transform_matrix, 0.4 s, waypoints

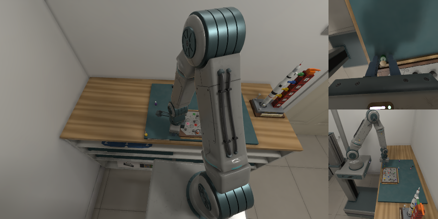R 355 138 38, -1 1 -100, 100 -8 -1, 24. Base. Camera -5 158 755, 57 6 -82, 10 -99 0
matrix: 0.083 0.996 -0.007 0.355 0.997 -0.083 0.005 0.138 0.005 -0.008 -1.000 0.038; gripper: 0.024
base: 0.000 0.000 0.000

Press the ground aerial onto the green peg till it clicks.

matrix: 0.096 0.995 -0.004 0.355 0.995 -0.096 0.004 0.138 0.004 -0.004 -1.000 0.032
